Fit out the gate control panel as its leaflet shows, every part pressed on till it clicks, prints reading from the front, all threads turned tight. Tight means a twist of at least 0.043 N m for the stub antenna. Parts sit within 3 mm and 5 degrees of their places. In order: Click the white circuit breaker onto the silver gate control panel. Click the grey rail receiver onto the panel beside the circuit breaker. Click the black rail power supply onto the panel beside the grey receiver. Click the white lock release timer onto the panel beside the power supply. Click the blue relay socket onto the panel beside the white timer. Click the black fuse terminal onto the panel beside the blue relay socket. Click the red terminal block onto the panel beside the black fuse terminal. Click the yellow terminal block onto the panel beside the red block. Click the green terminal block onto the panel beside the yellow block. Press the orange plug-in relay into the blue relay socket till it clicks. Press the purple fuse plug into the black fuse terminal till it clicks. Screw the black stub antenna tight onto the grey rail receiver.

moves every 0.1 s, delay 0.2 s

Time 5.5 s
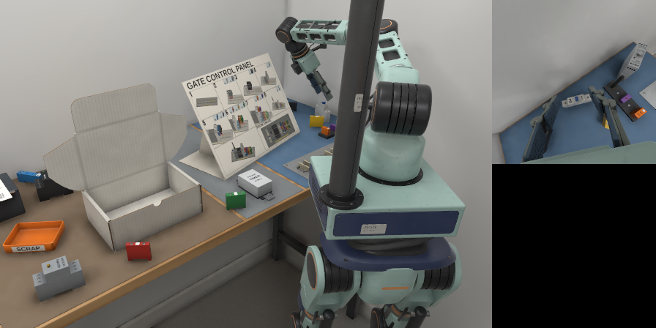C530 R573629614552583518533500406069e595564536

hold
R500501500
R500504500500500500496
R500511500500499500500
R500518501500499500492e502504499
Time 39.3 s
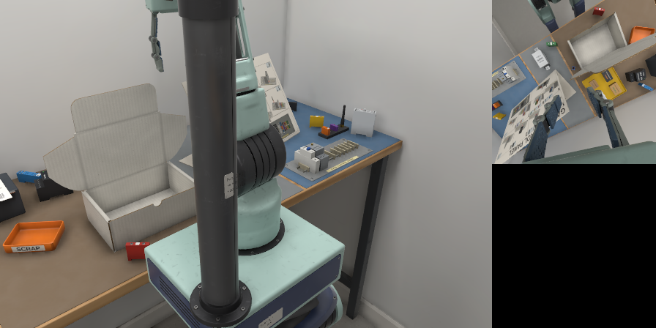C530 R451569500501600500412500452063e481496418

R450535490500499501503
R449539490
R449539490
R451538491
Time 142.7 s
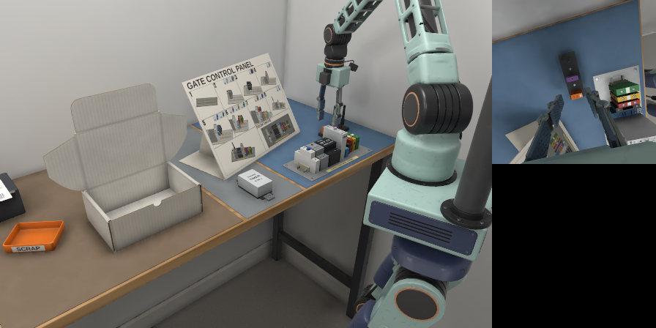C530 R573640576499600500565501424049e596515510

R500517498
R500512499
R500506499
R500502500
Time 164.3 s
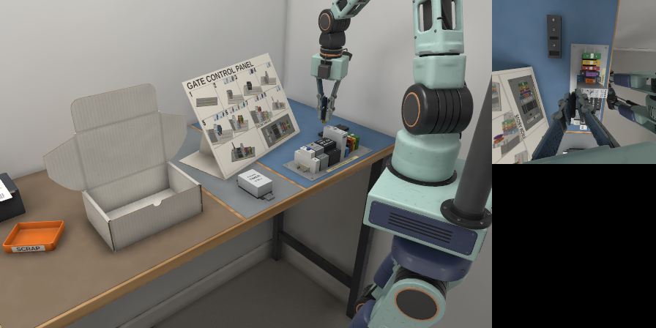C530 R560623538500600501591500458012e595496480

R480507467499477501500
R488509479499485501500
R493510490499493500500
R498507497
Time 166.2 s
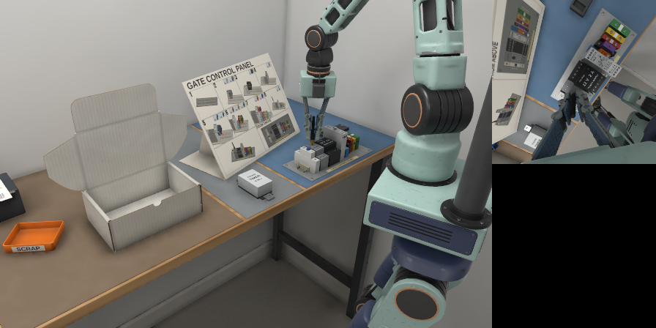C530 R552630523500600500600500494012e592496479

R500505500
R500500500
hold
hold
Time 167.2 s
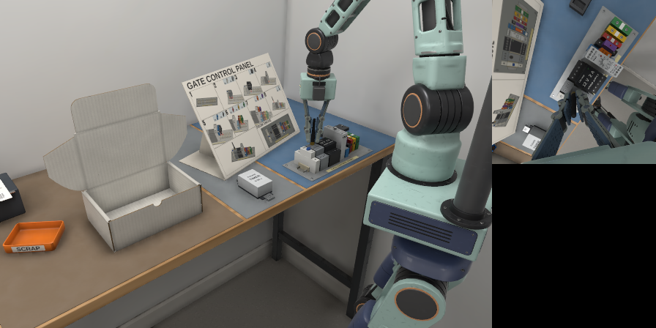C530 R552631522500600500598500482012e592496479

R499501500500552501500
R499501500500553501500
R499501500500553501500
R499501500500552500500
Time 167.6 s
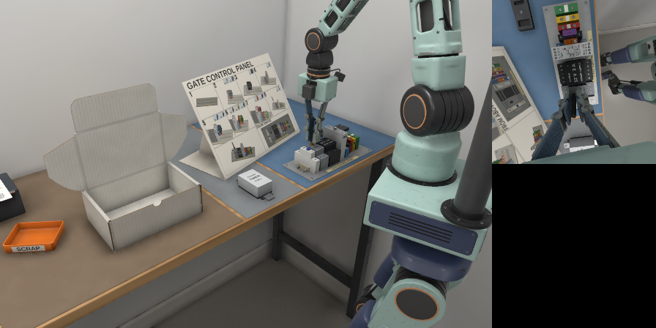C530 R552631522500600500558500418012e589496477

R499502500500552500500
R500502500500553501500
R500502500500550501500
R499502500500538500500
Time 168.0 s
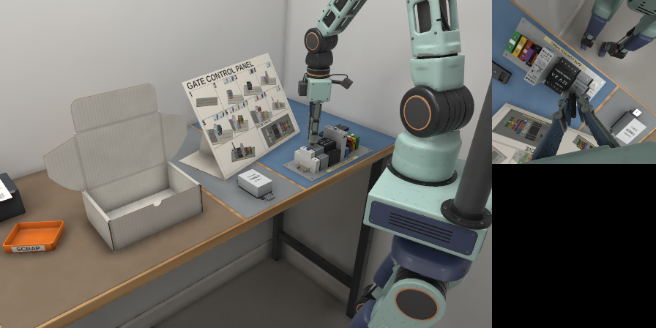C530 R552631523500600500483500401012e586496475

R499502500500525500500
R500502500500518501500
R499502500500517501500
R499502500500517500500
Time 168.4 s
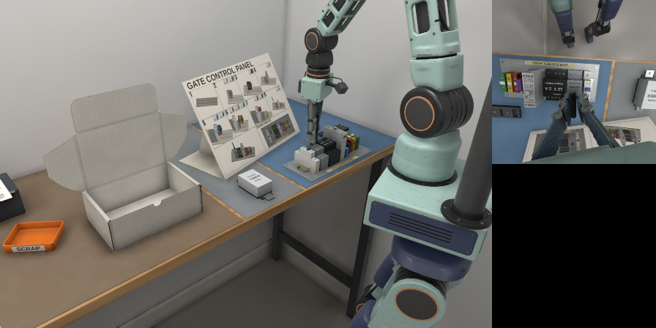C530 R552631523500600500442500418012e585496474

R499502500500520500500
R499502500500532501500
R499502500500544501500
R499502500500550500500
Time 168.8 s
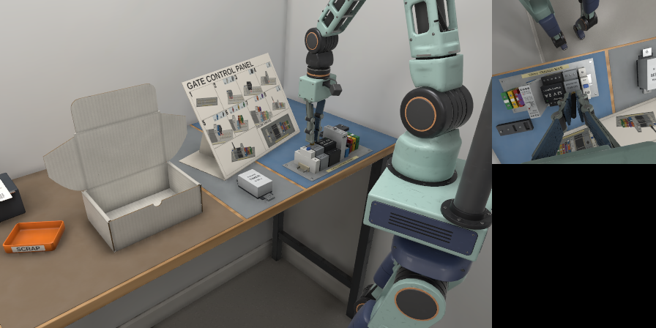C530 R552631523500600500417500444012e584496474

R499502500500552500500
R499502500500552501500
R499502500500552501500
R499502500500552501500
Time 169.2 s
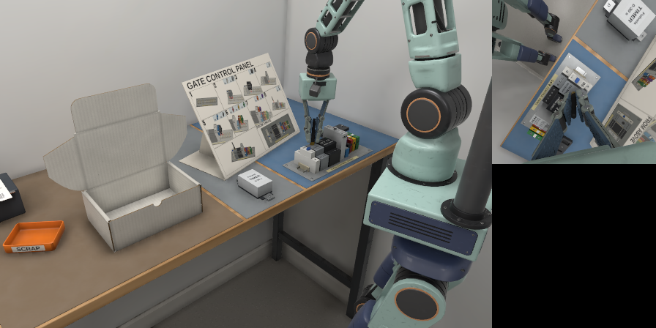C530 R552631523500600500401500517012e581496472

R499502499500550501500
R499502500500538501500
R499502500500525501500
R499502500500519500500
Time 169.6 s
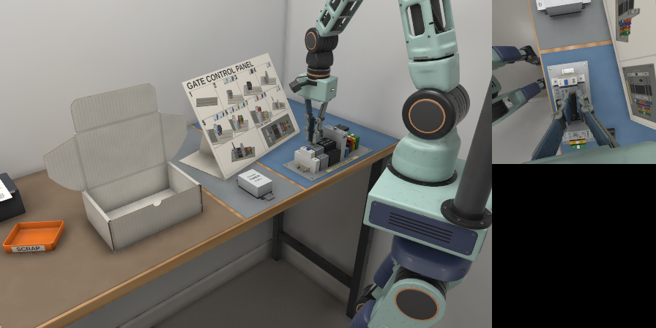C530 R552631523500600500435500576012e579496471

R499502500500517500500
R499502500500517501500
R499502500500517501500
R499502500500517500500
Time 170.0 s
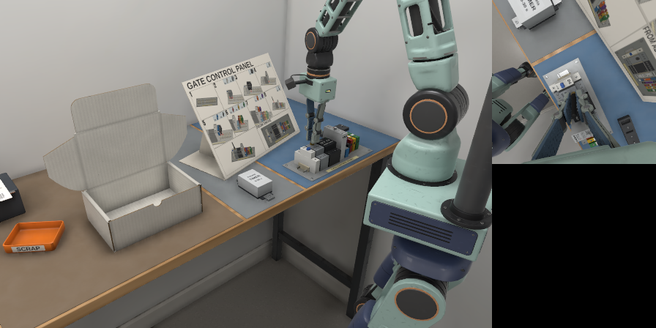C530 R552631523500600500458500591012e578496470

R499502500500517500500
R499502500500517500500
R499502500500517500500
R499502500500517500500
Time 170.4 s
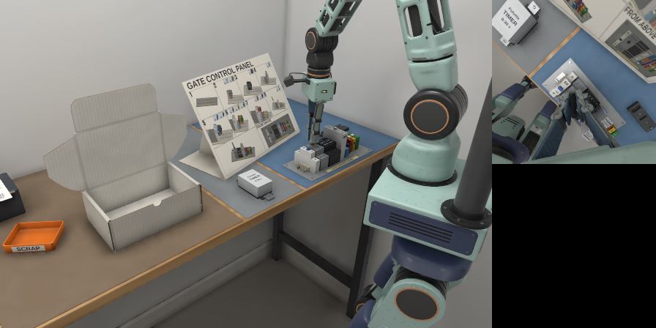C530 R552631523500600500483500599012e577496469

R499502500500519500500
R499502500500531501500
R499502500500541500500
R499502500500530500500
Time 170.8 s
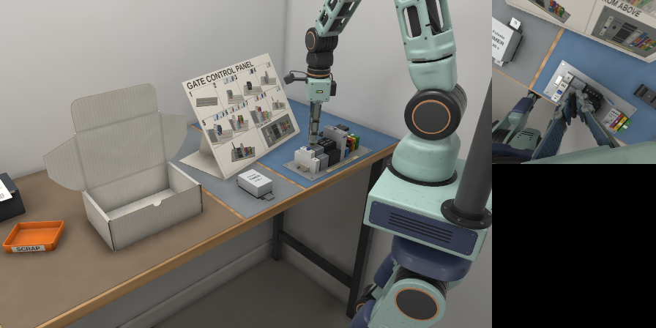C530 R552631523500600500517500598012e575496468

hold
hold
hold
R499500500
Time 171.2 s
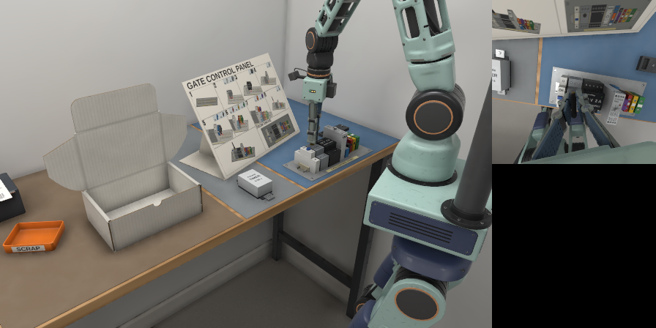C530 R552631523500600500543500590012e574497468

R499498500
hold
hold
hold
R500500500500500500500
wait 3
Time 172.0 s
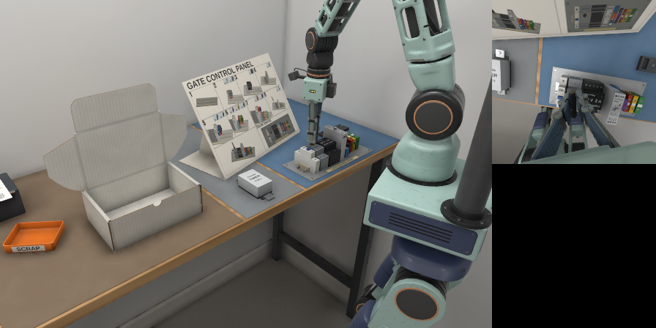C530 R552631523500600500543500590012e574497468

R499499500500496500510
R499498500500490500500
R499498500500474500500
R500500500500458500500
R500500500500450500500
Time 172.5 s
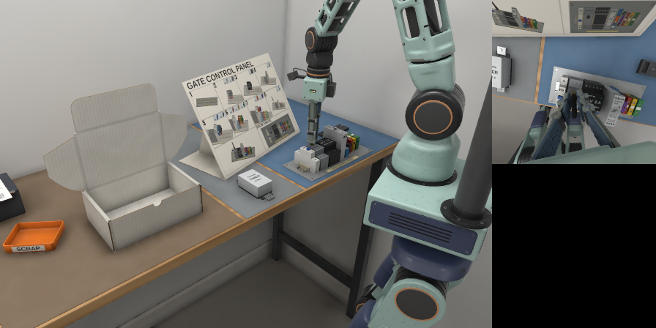C530 R551631523500600500532500595022e575496468

R500500500500449500500
R500500500500449500500
R500500500500448500500
R500500500500448500500
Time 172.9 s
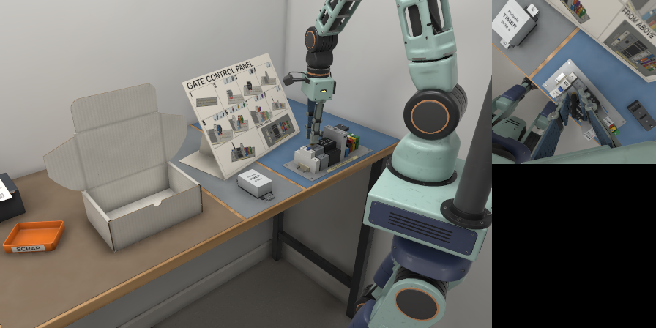C530 R551631523500600500460500592022e578496470

R500500500500449500500
R500500500500448500500
R500500500500449500500
R500500500500448500500
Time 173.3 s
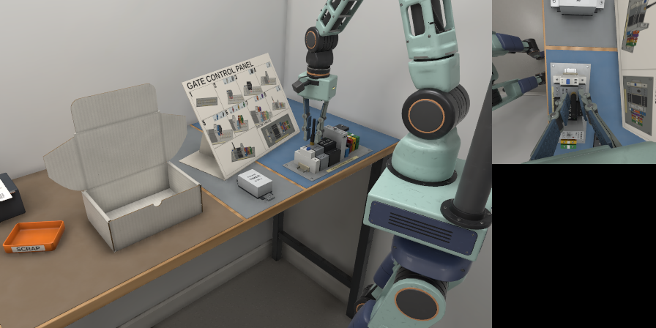C530 R551631523500600500408500538022e581496471

R500500500500448500500
R500500500500449500500
R500500500501449499500
R500500500501448499500
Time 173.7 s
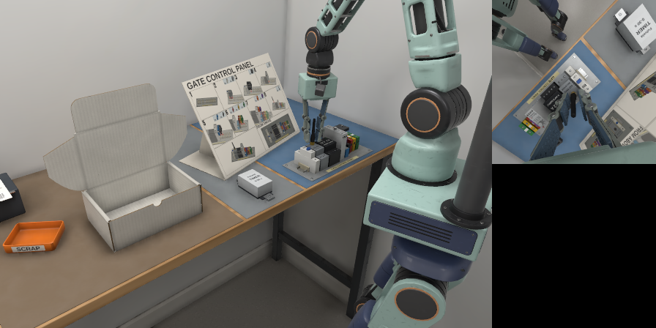C530 R551631523499600500407499463022e583496473

R500500500500448500500
R500500500499449500500
R500500500500449500500
R500500500500449500500
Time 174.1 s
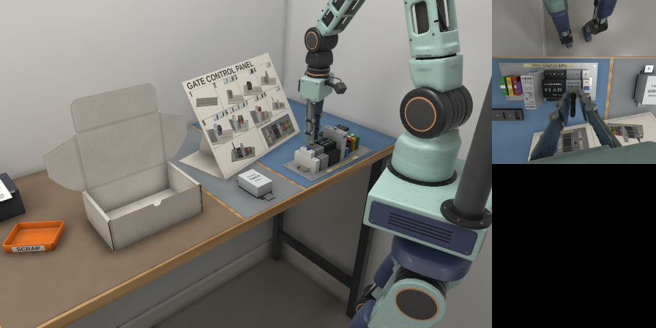C530 R551631523500600500459500409022e585496474

R500500500500449500500
R500500500500448499500
R500500500501449500500
R500500500500448500500
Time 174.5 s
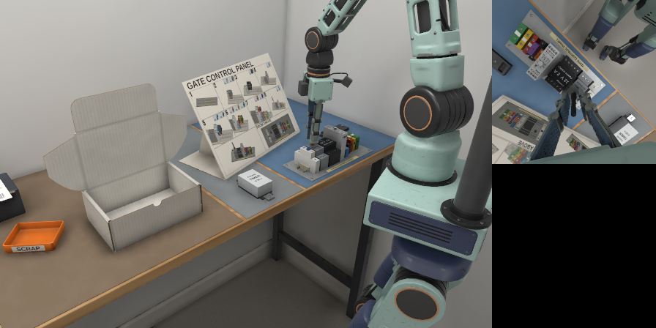C530 R552631523500600500534500406022e587496476

R500500500500449500500
R500501500500448500500
R500501500500449500500
R500500500500448500500
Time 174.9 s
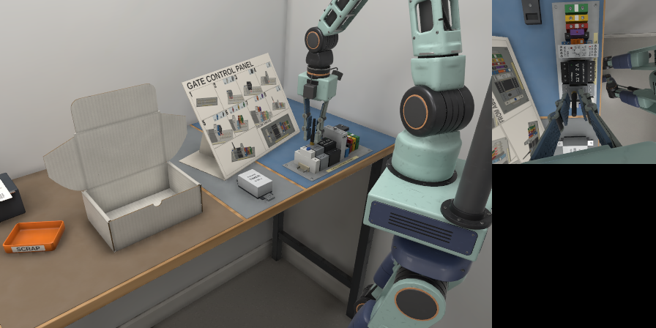C530 R551631523500600500590500456022e590496477

R500500500500451500486
R500500500501466500500
R500500500501484500500
R500499500500495500500
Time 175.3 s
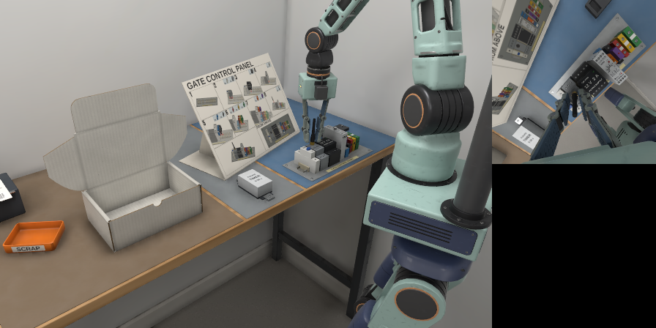C530 R552631523500600500596500527019e592496479

R499499500
R499499500500500500500
hold
hold
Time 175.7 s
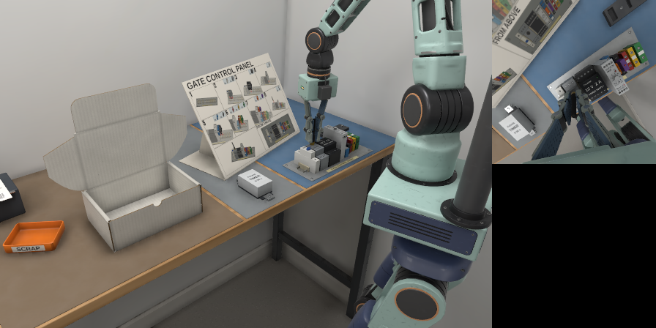C530 R552631523500600500594500535011e592496479

hold
R499499500500522500500
R499499500500545500500
R499499500500553500500
R499499500500551501500
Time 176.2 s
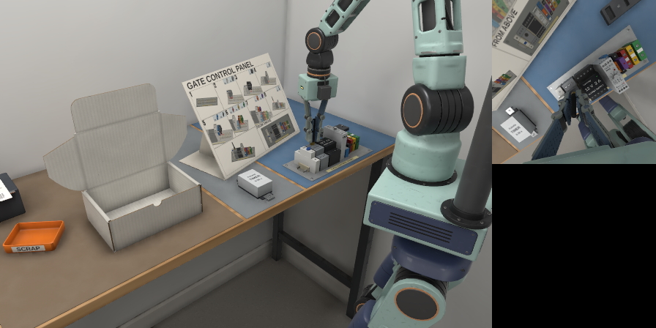C530 R552631523500600500599500514011e591496478

R499499500500539501500
R499499500500526500500
R499499500500519500500
R499499500500518501500
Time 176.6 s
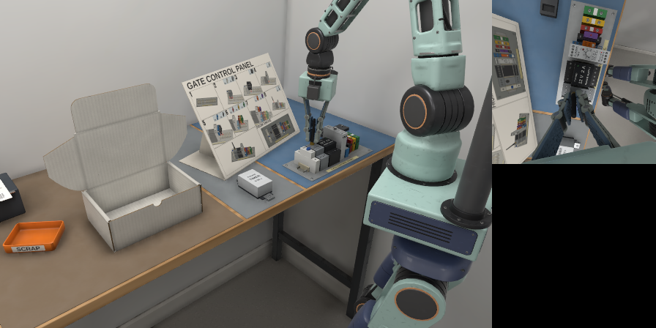C530 R552631523500600500587500451011e589496477

R499499500500518501500
R499499500500520500500
R499499500500532500500
R499500500500546501500
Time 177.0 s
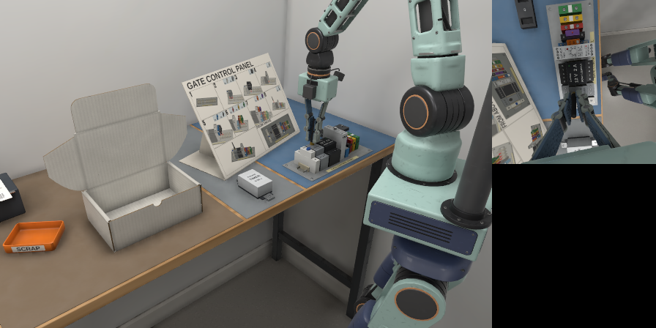C530 R552631523500600500571500429011e588496476

R499500500500552501500
R499500500500553501500
R498500500500554501500
R498500500500553501500
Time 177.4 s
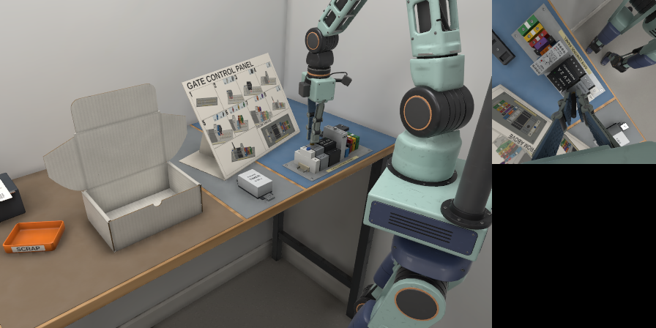C530 R552631523500600500512500401011e586496475

R499500500500553501500
R499500500500553501500
R499500500500553500500
R499500500500553500500
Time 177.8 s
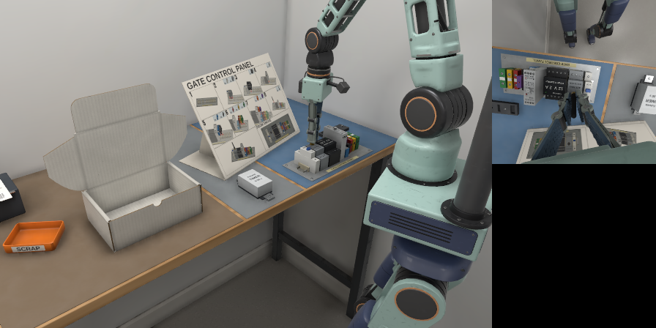C530 R552631522500600500437500422011e583496473

R499499500500554501500
R499499500500554501500
R499499500500552501500
R499499500500553501500
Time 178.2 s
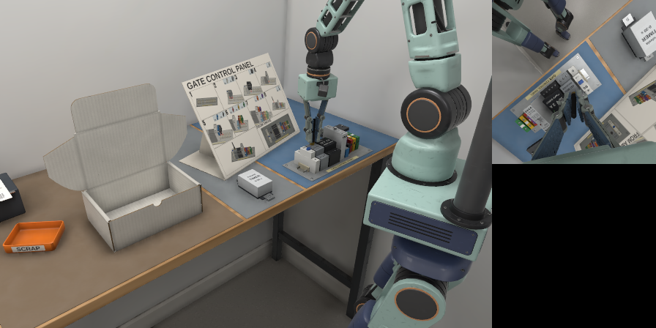C530 R552631522500600500400500491011e581496471

R499499500500553501500
R499499500500553501500
R499499500500553501500
R499499500500554500500
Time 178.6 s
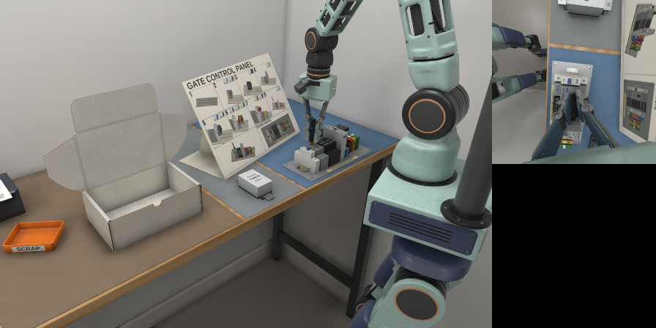C530 R552631523500600500424500565011e578496470

R499499500500554500500e497500497
R499499500501550501500
R499499500501538501500
R499499500500525500500
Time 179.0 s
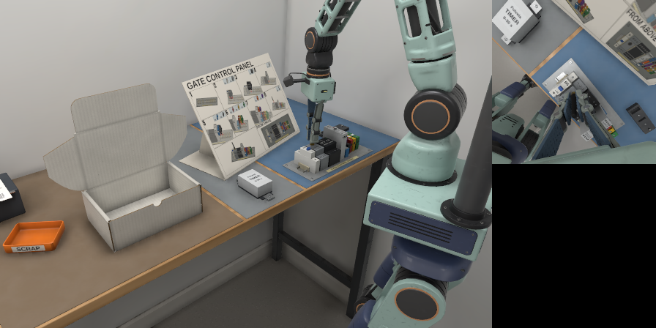C530 R552631523500600500493500600011e576496468

R499499500500519500500
R499499500500517500500
R499499500500517500500
R499499500500516500500
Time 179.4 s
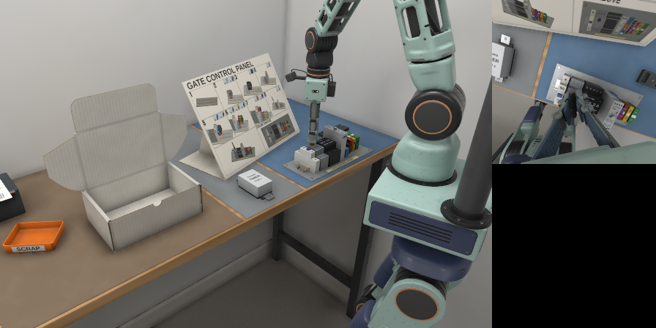C530 R552631523500600500532500595012e574497468

R499499499500510500500
hold
hold
R500500500500500500500
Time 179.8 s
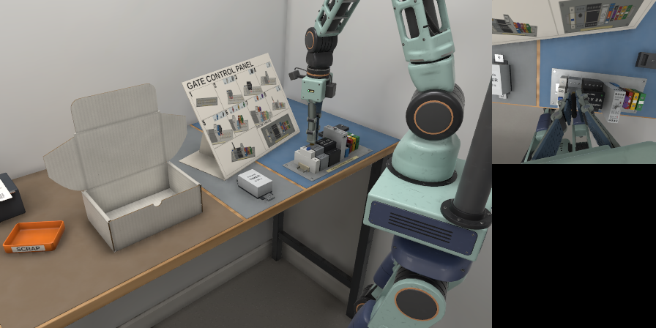C530 R552631523500600500549500587012e574497467

hold
hold
hold
R500500500500500500500
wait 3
R500500500500499500510
R500500500500496500500
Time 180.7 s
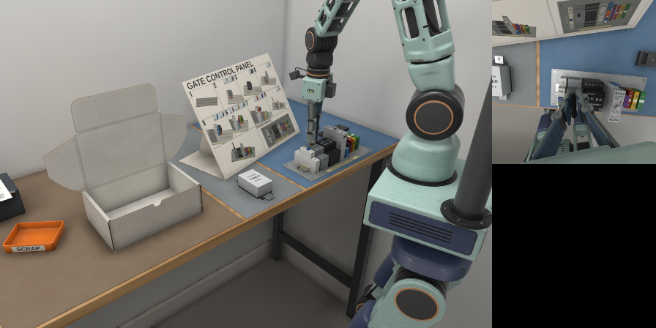C530 R552631523500600500549500587012e574497467

R499499500500490500500
R499499499500474500500
R500500499500457500500
R501500500500449500500
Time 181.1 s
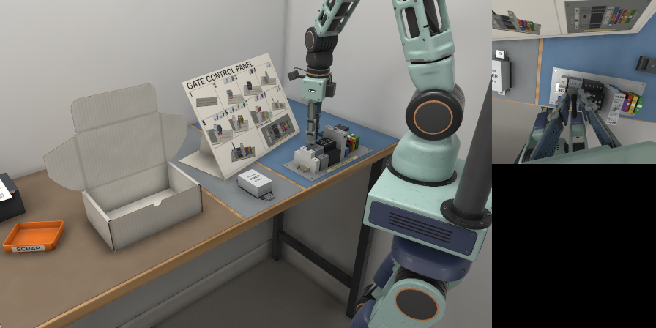C530 R551631523500600500531500595022e574496468

R500500501500448500500
R500500500500448500500
R500500500500448500500
R500500500500448500500
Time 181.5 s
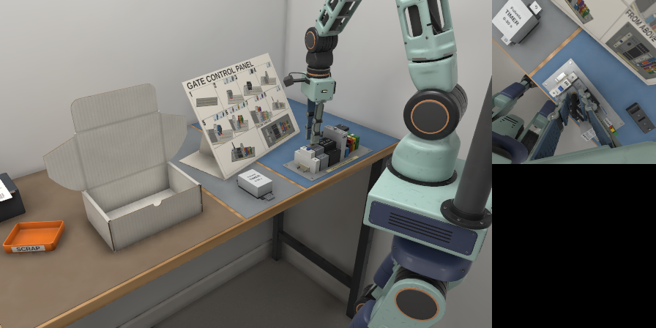C530 R551631523500600500457500590022e578496469

R500500500500448500500
R500500500500448500500
R500500500500448500500
R500500500500447500500
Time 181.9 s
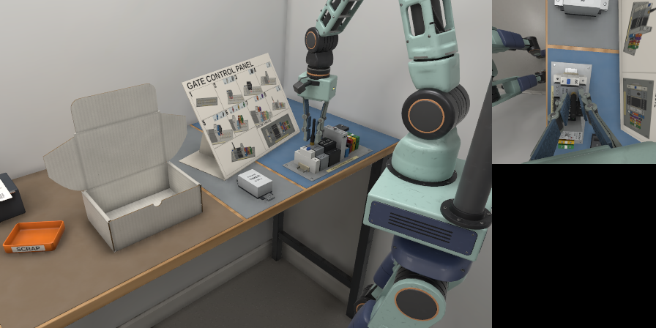C530 R552631522500600500406500534022e580496471

R500500500500448500500
R500500500500449500500
R500500500500448500500
R500500500501447499500
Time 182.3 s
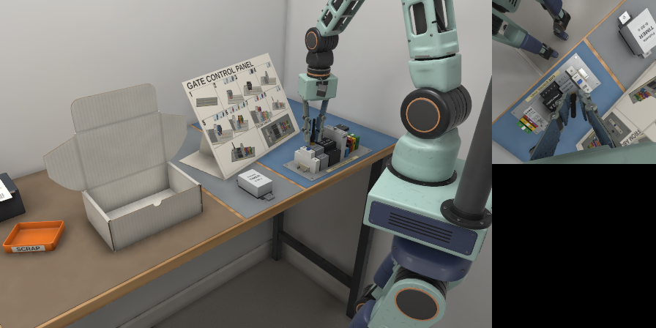C530 R552631522499600500409499458022e583496473

R500500500501448499500
R500500500500448500500
R500500501499448500500
R500500500500448500500
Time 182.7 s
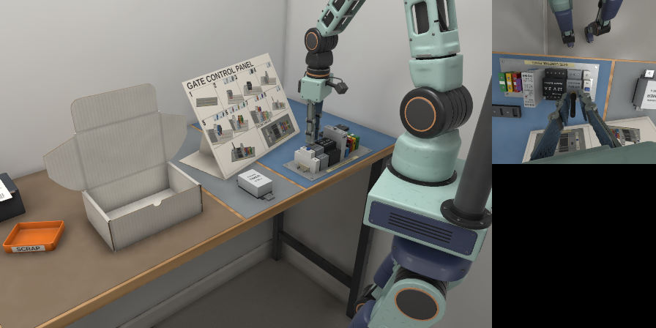C530 R551631522500600500466500406022e585496474

R500500500500448500500
R500500500500447500500
R500500500500448500500
R500500500501448500500
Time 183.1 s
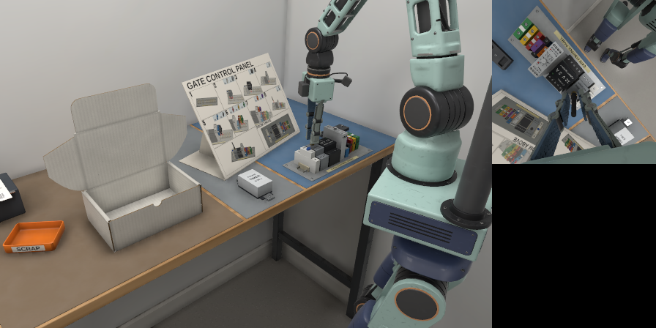C530 R552631523499600500541500409022e587496476

R500500500501448499500
R500500500500447499500
R500500500500447500500
R500500500500448500500
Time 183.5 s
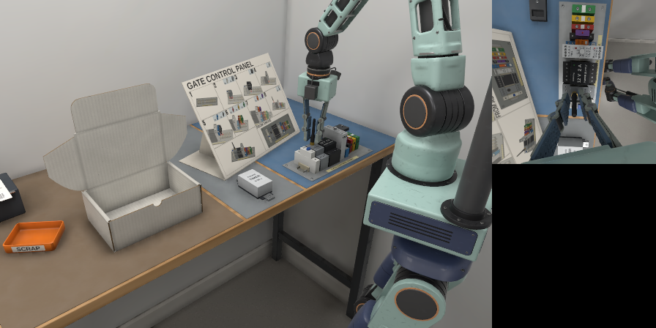C530 R551631523500600500594500465022e589496477

R500500500500452500487
R500500500500467500500
R500500500500483500500
R500500500500494500500
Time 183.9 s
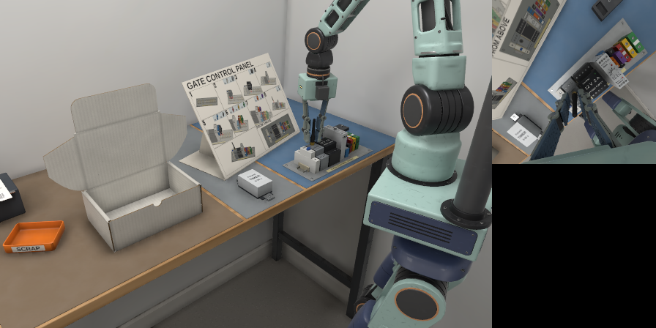C530 R552631523500600500595500530014e592496479

hold
hold
R499500500500500500496
hold
hold
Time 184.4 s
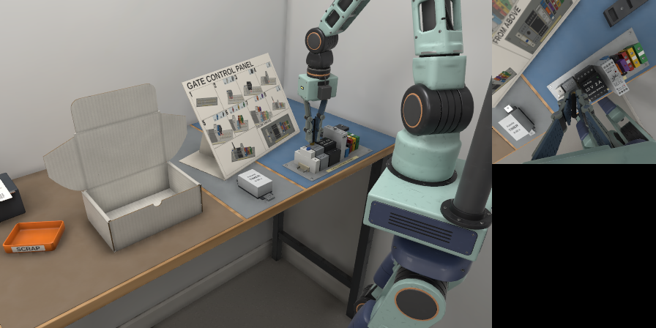C530 R552631523500600500594500535012e592496479

R499500500500522500500
R499500500500545500500
R499500499500554500500
R499500499500551501500
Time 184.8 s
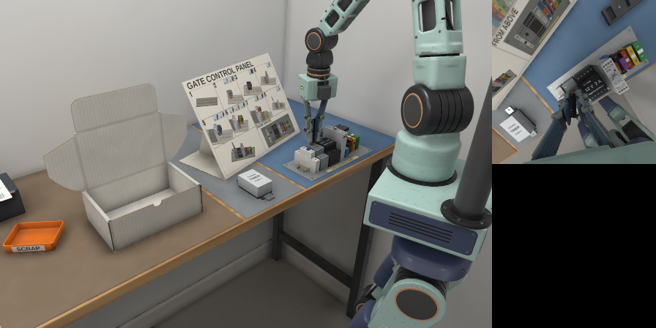C530 R552631523500600500599500514012e591496478

R499500500500539501500
R499500500500526500500
R499500500500519500500
R499500500500518501500
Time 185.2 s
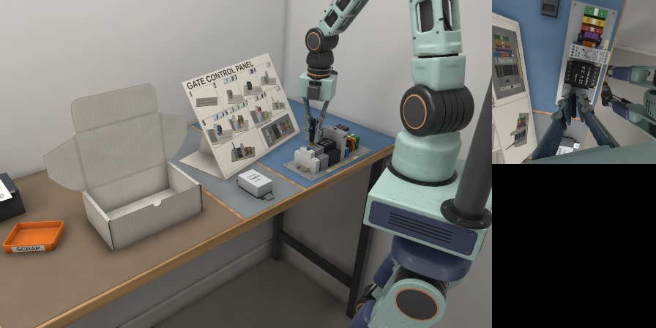C530 R552631523500600500588500452012e589496477

R499500500500518501500
R498500500500521500500
R498500500500533500500
R499500500500545501500
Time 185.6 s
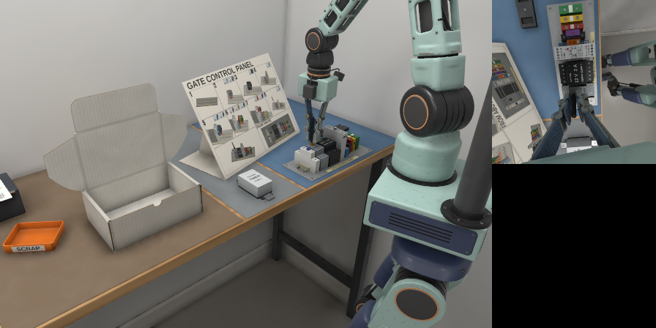C530 R552631523500600500571500430012e588496476

R499500500500552501500
R498500500500554501500
R498500500500553501500
R498500500500553501500
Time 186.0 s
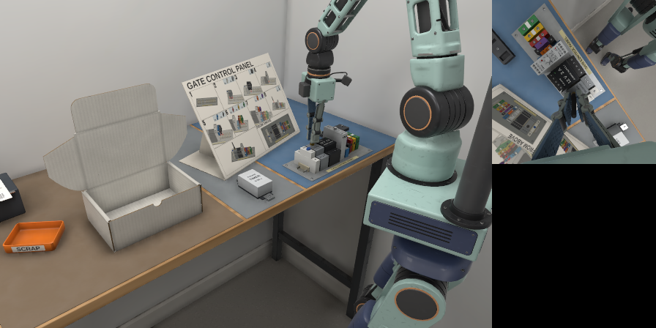C530 R552631523500600500512500401012e586496475

R498500500500554501500
R498500500500551501500
R498500500500540501500
R499500500500525501500
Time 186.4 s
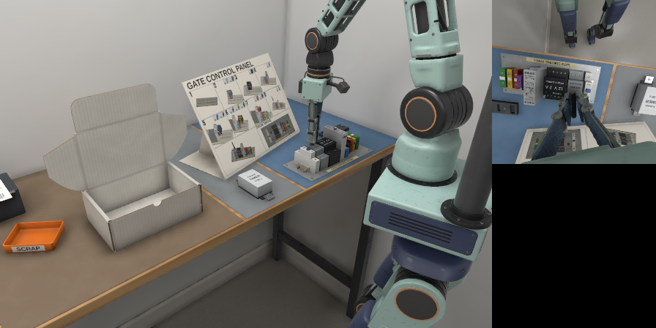C530 R552631522500600500437500422012e583496473

R499500501500519501500
R499500501500518500500
R499500501500517500500
R499500500501520501500
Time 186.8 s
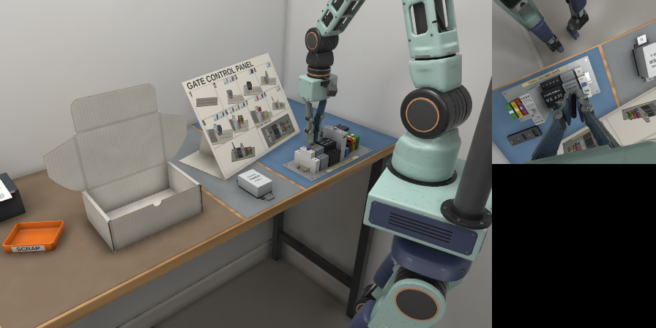C530 R552631522500600500412500452012e582496473

R499500500501532501500
R499500501500545500500
R499500501500552500500
R499500501500550501500
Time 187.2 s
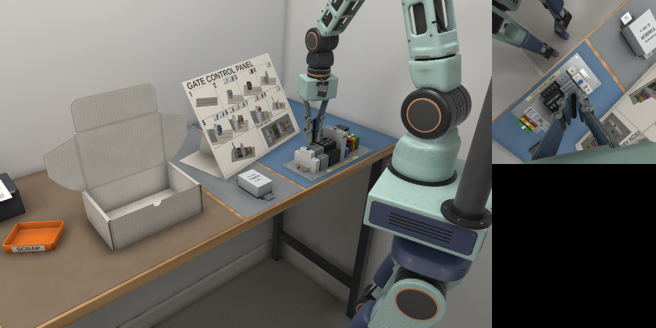C530 R552631522500600500400500492012e580496471

R499500501500538501500
R499500500500525500500
R499500500500519500500
R499500500500518501500
